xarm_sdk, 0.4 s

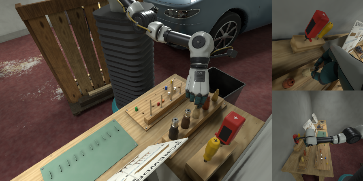R 616 -466 127, 3 1 -100, 30 -96 0, 7, tips 15 29 124, 16 58 126, 7 45 64, -10 42 57, -22 41 52. Base. Camera 654 -923 598, -43 60 -68, 85 51 -9
arm.set_servo_cartesian([615.7, -466.3, 126.8, -180.0, -2.0, 17.2])
arm.set_gripper_position(61)
arm.move_thumb(15.4, 29.4, 124.3)
arm.move_index(15.8, 57.7, 125.9)
arm.move_middle(6.7, 44.9, 64.5)
arm.move_ring(-9.7, 41.8, 57.3)
arm.move_little(-21.7, 41.2, 51.8)
base.move(0.0, 0.0, 0.0)

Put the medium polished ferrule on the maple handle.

arm.set_servo_cartesian([615.7, -466.4, 126.8, -180.0, -2.1, 17.2])
arm.set_gripper_position(77)
arm.move_thumb(15.5, 27.3, 124.3)
arm.move_index(15.7, 60.1, 126.0)
arm.move_middle(6.7, 44.9, 64.4)
arm.move_ring(-9.8, 41.9, 57.2)
arm.move_little(-21.3, 40.8, 52.1)
base.move(0.0, 0.1, 0.0)
